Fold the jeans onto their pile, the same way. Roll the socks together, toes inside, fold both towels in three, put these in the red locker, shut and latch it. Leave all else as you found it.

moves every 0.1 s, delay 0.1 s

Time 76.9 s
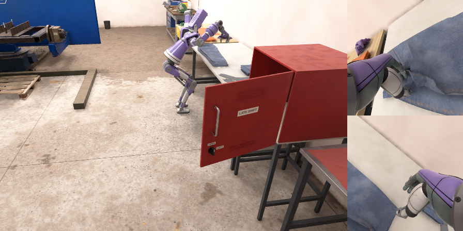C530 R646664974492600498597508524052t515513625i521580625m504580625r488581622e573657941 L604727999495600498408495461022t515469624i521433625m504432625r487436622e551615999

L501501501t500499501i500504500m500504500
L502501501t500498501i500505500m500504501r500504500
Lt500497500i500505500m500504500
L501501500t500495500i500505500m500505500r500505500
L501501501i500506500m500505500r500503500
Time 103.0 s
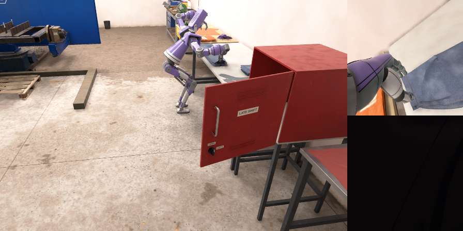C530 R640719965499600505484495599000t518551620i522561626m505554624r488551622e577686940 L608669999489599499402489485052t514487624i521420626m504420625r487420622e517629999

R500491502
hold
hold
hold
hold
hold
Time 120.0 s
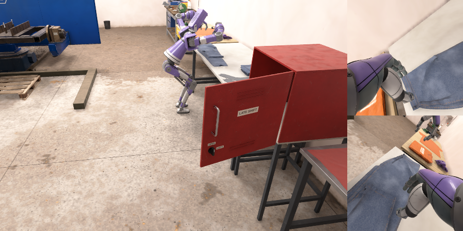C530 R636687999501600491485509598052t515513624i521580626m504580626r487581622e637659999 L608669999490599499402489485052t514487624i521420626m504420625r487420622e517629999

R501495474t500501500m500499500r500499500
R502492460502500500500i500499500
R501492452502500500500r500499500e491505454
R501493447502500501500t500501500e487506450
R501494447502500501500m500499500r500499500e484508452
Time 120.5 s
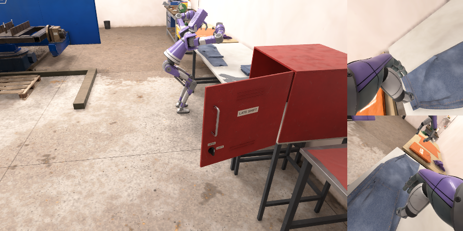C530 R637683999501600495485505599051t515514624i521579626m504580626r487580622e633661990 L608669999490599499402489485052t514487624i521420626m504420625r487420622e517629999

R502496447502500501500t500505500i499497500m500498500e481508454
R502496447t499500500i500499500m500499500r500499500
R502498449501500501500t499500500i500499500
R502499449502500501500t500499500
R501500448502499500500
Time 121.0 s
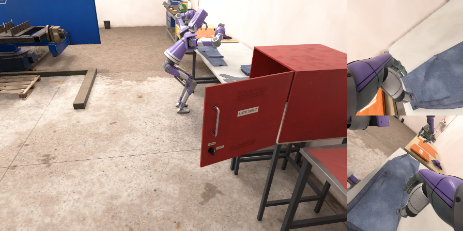C530 R637682999500600499485501599048t515516624i521578626m504578626r488579622e621667967 L608669999490599498402489485052t514487624i521420626m504420625r487420622e517629999

R501500447501499500500e469506466
R502502447501500501500
R502504449
R502507449501500501500
R502507448
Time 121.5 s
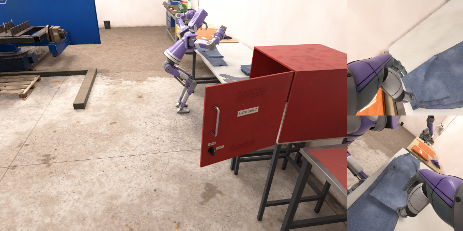C530 R638683999500600502484498599048t515516624i521578626m504578626r488579622e603671951 L608669999489599498402489485052t514487624i521420626m504420625r487420622e517628999

R502509449501500500500
R502511450
R502513450500500501500
R501513450501500501500
R501511460
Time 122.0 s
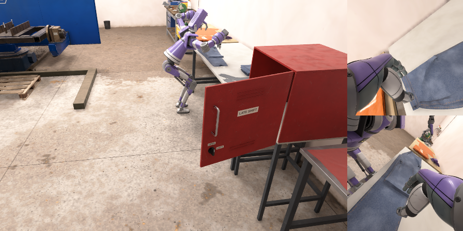C530 R639689996499600505484495599047t515516624i521578626m504578626r488579622e587673942 L608669999490599498402489485052t514487624i521420626m504420625r487420622e517628999

R501508471
R501505485
R500502496
hold
hold
R501504489
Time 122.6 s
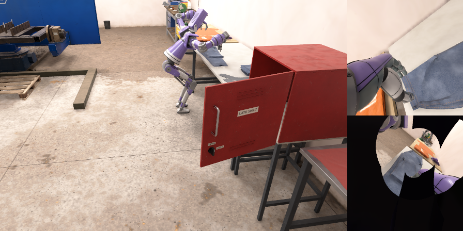C530 R639692988499600505484495599047t515516624i521578626m504578626r488579622e583673941 L608669999489599499402489485052t514487624i521420626m504420625r487420622e517628999

R503510477
R504517468499500500500
R504523464498500500500
R503527465
R503529467498501500500
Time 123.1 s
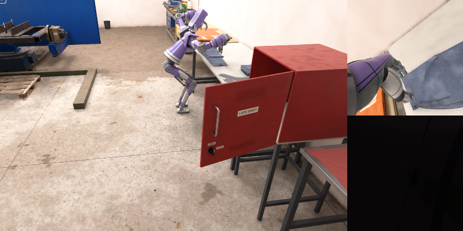C530 R640700974499600504484496599047t515516624i521578626m504578626r488579622e579673940 L608669999489599499402489485052t514487624i521420626m504420625r487420622e517628999

R504531471
R504534473498500499500
R503537479
R503539485498500500500
R501533493
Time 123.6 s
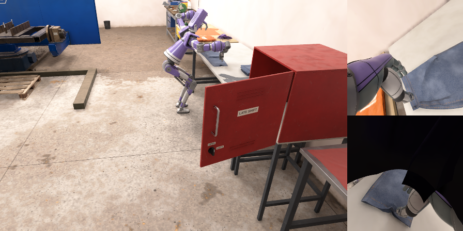C530 R642718960500600502484498599048t515516624i521578626m504578626r488579622e578674940 L608669999490599499402489485052t514487624i521420626m504420625r487420622e517628999

R500525498
R500513500
R500504500500500499500
R500500500
hold
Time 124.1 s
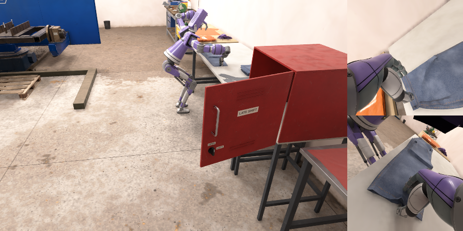C530 R642727959500600501485499599048t515516624i521578626m504578626r488579622e578675940 L608669999489599499402489485052t514487624i521420626m504420625r487420622e517628999

hold
R500501500
R500503500
R500504500
R500503500
R500503500
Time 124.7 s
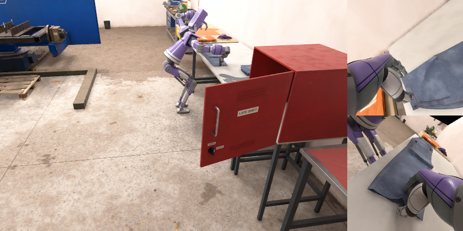C530 R642728959500600501485499599048t515516624i521578626m504578626r488579622e578675940 L608669999489599499402489485052t514487624i521420626m504420625r487420622e517628999

R500504500m500500499
R500504500
hold
hold
Rm500500501
Ri500501500
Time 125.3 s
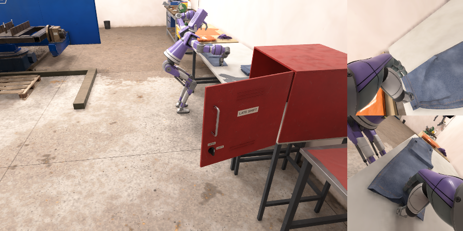C530 R642729959500600502484498599047t515516624i521577625m504578625r488579622e578675940 L608669999490599499402489485052t514487624i521420626m504420625r487420622e517628999

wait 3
R500504499
R500504500t500503500i500499500m500499500r500495500
Rt501514498i500492499m500496499r500493500
R500503501t500504500i500496500m500496500r500496500
R500503501t501511498i500493499m500496500r500496500
R500503501t502525493i499484497m500492499r500496500
R500504501t504540483i499476493m500487497r500496500
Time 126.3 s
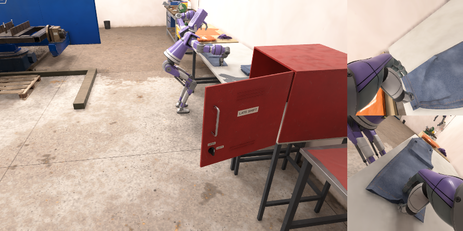C530 R642729960500600502484498599022t516533622i521568624m504572624r488571622e578675940 L608669999489599499402489485052t514487624i521420626m504420625r487420622e517628999

R500503501t504533484i499478493m500487497r500495500
R500503500t502518492m500489498r500494500
R500503500t502512495i500484495r500494500
R500504500t501507498i500486497m500495500r500495500
R500504501r500495500
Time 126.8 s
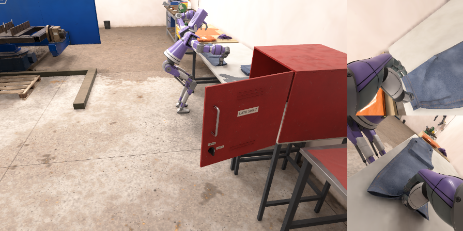C530 R642729961500600502484499599000t517547618i521562624m504562623r488563622e578675940 L608669999490599499402489485052t514487624i521420626m504420625r487420622e517628999

R499504501t500504499i499488497r500496500
Rt501510497i499486496m501494499r500496500
R500504501t501509497i499487496
R500504502t503520490i499480492m501491497
Rt503522488i499478491m500490496r500498499
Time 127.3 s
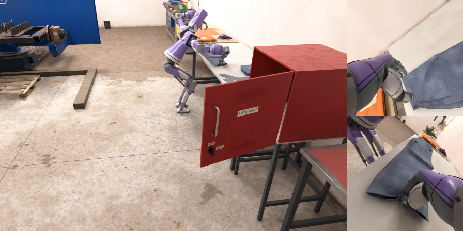C530 R642729962500600501485499599000t517546619i521561625m505560624r488558622e577675939 L608669999490599499402489485052t514487624i521420626m504420625r487420622e517628999

R499504501t504526484i499476489m500489495
R499504502t504527484i498475489m500489495
Rt504527483r500499500
R500503502t505527483i501474488m501489495r500498500
R500504502t505528483i500473488m501488495
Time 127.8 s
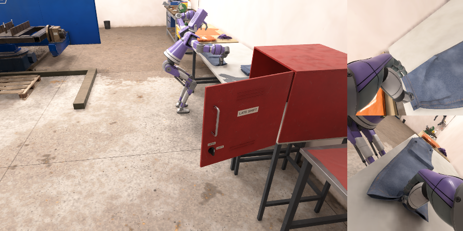C530 R642728963500600501485499599000t516547619i520561625m504559624r487556621e577675939 L608669999489599499402489485052t514487624i521420626m504420625r487420622e517628999

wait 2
R500504500r500499500
Rt505529482m501488494
hold
Ri499473487
hold
Rr500499500
hold
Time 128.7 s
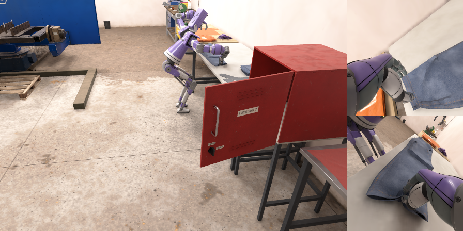C530 R642728963500600501485499599000t517547620i523560625m503558624r487554621e577675939 L608669999489599499402489485052t514487624i521420626m504420625r487420622e517628999

Rm501488495
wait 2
R499503500i497473488
R499500500
R499496501t504530482i497472487
R500491502m501488494r500499500
R499487503499500500500i498471486
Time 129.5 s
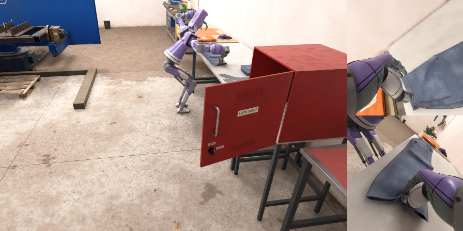C530 R641726964500600501485499599000t517547620i522561626m503557625r487553621e577674939 L608669999489599499402489485052t514487624i521420626m504420625r487420622e517628999

R499485504t504531480m502487494r500499500
R500485504r500499500
R500486503500500501500
R499486503
R499488502
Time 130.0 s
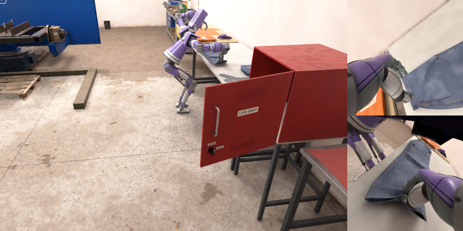C530 R641719966499600500484500599000t517547620i522561626m505557625r487552622e577674939 L608669999489599499402489485052t514487624i521420626m504420625r487420622e517628999

R499491502
hold
R500499500499500500500
hold
hold
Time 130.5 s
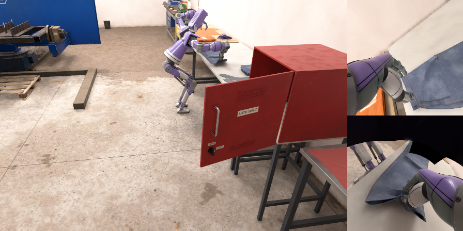C530 R641716966500600499485501599000t518547620i522561626m505557625r487552622e577673939 L608669999489599499402489485052t514487624i521420626m504420625r487420622e517628999

hold
R500492504499500500500
R499483508497500500500
R498475512496500499500
R497471516495500499500
R497470518495500499500
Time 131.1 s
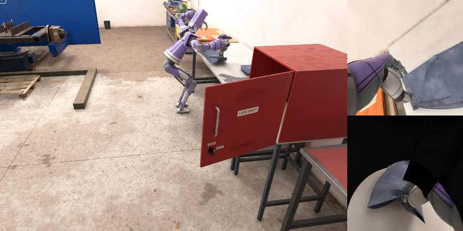C530 R640708970501600495485505599000t517547620i522561626m505557625r487552622e578673940 L608669999489599499402489485052t514487624i521420626m504420625r487420622e517628999

R497471519495499499500
R497472520495500498500
R496474522495500498500
R495474524495500498500
R495475525495500498500
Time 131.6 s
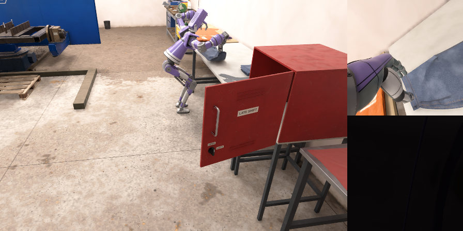C530 R638693980504599485484516598000t517547620i522561626m505557625r487552622e584673941 L608669999489599499402489485052t514487624i521420626m504420625r487420622e517628999

R495476526495500497500
R495477528495500497500
R495479529495500497500e524495510
R495482529495500497500e523493511
R494485531495500497500
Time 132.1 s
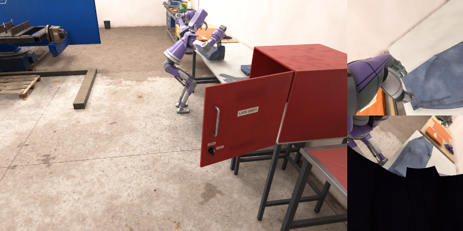C530 R636681994509596475486526596000t517547620i522561626m505557625r487552621e596671947 L608669999489599499402489485052t514487624i521420626m504420625r487420622e517628999

R494488531495501498500
R494489532495501498500e524487516
R494489533495500499500e520480517 Le499498500
R494491533495500499500e519479518
R494492534494500499500e520478521
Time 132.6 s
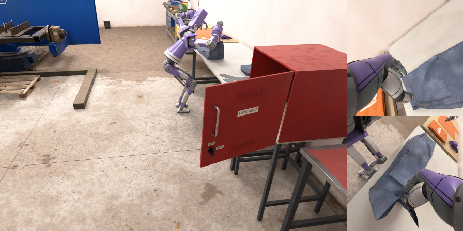C530 R633674999512593465488536593000t517547620i522561626m505557625r487552621e609664955 L608669999489599499402489485052t514487624i521420626m504420625r487420622e517628999

R494492535494500498500e519476523
R494493535495501498500e519477526
R493495535495501499500
R494497535495500499500
R494498535495500499500
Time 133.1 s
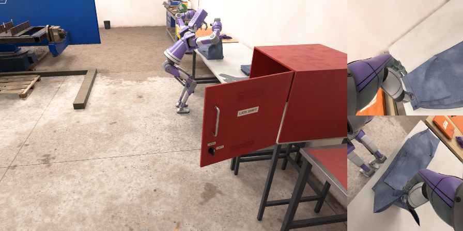C530 R630671999514588455490546588000t517547620i522561626m505556625r487552621e620653970 L608669999489599499402489485052t514487624i521420626m504420625r487420622e517628999

R494500534495500500500
R494503535495500501500
R494505534495500501500
R494508534495500501500e511490534
R494510535495500502500e510491536
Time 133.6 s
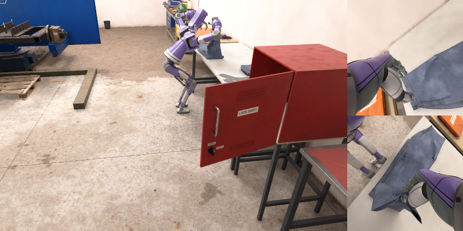C530 R627672999514583447490555583000t517547621i522561626m505556625r487552622e628647989 L608669999489599499402489485052t514487624i521420626m504420625r487420622e517628999

R494512533495500502500e509494536
R494514533495500501500
R495515532495500501500r500499500
R495515532495500502500
R495515530495501501500
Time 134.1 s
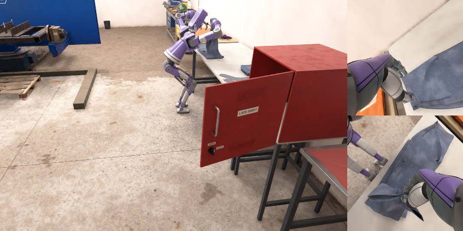C530 R624679999511578438488563577000t517547621i522561626m505556625r487551622e633646999 L608669999489599499402489485052t514487624i521420626m504420625r487420622e517628999

R495516529496500500500e501500533
R494518528496500499500e497494530
R495521528496500499500e495492529
R495523528496500499500
R495524526497499499500
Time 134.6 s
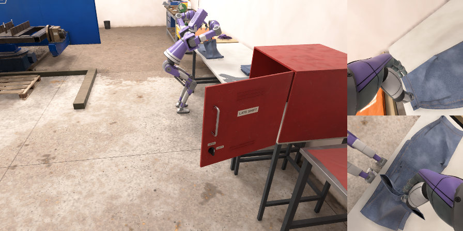C530 R621689999510572432489569571000t517547621i522560626m505556625r487551622e632644999 L608669999489599499402489485052t514487624i521420626m504420625r487420622e517628999

R496525525497499499500
R496525524497500499500
R496526524497500499500
R496526522498500499500
R496527520498500500500
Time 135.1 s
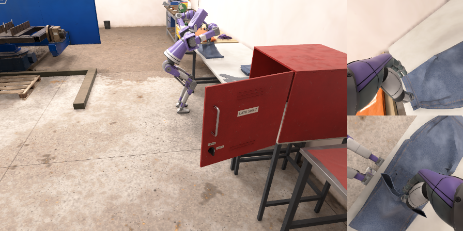C530 R619702999512567427489574567000t517547621i522560626m505556625r487551622e630651999 L608669999489599499402489485052t514487624i521420626m504420625r487420622e517628999

R496528520498500500500
R496530520
R496530518499500499500
R497524514
R498518510499500500500e497516511
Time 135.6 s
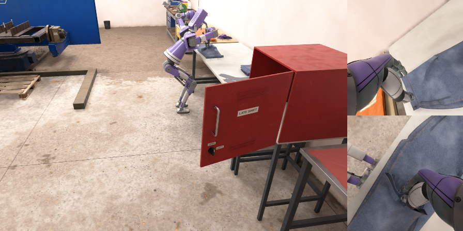C530 R617717999512565425490576564000t517547621i522560626m505556625r487551622e628660999 L608669999489599499402489485052t514487624i521420626m504420625r487420622e517628999

R499509505e499510505
Ri497471486e500504501
hold
hold
hold
hold
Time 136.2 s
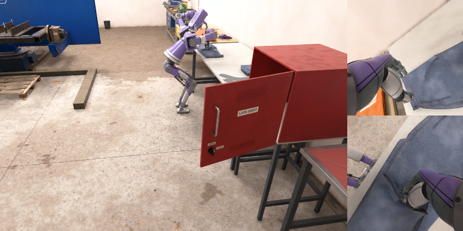C530 R617720999512565424490576564000t517547621i522560626m505556625r487551622e627663999 L608669999489599499402489485052t514487624i521420626m504420625r487420622e517628999

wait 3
R500500500502500500500t504531481
R500499500504500500500t502521489i498478491m500492496r500503500
R500499501505500500500t499502500i499490497m500499499r500507500
R500499501505499500500t498489503i498498499m500502500r500508500
R501500500504499501500t497484503i498502499m500506500r500509500
R501500500504500501500t498488502i499500499m500503500r500503500
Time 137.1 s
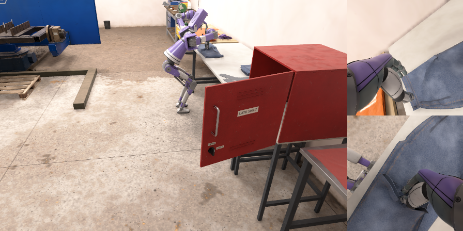C530 R617720999512570429489572569004t516540623i521559626m504558625r487558621e629663999 L608669999489599499402489485052t514487624i521420626m504420625r487420622e517628999

R500499500504500501500t499489501i500506500m500506500r500506500
R500499500505500501500t500497500i500503500m500502500r500502500
R500499500505500501500t500496500i500506500m500506500r500506500
R500499500505500501500t500499500i500502500m500503500r500503500
R501499502509500501500t500497500i500504500m500504500r500504500
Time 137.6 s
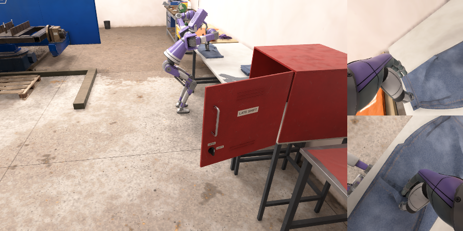C530 R617720999511576436488565575023t515528624i521565625m504566625r487566621e631663999 L608669999489599499402489485052t514487624i521420626m504420625r487420622e517628999

R501500504513500502500
R501500504515500503500t500497500i500503500m500502500r500502500
R501500504516500503500i500502500m500502500r500502500
R501499504516500502500r500502500
R501499504515500503500t500499500i500501500
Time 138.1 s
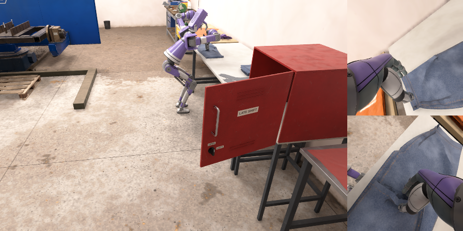C530 R617720999508590456486544589030t515525624i521569625m504569625r487570621e636668999 L608669999490599499402489485052t514487624i521420626m504420625r487420622e517628999

R500500507514500503500m500501500
R500500509513500502500t501499500i500501500r500501500e503508487
R499500510513500502500
R499500511514500503500t500499500m500501500
R500501511514500503500t500499500
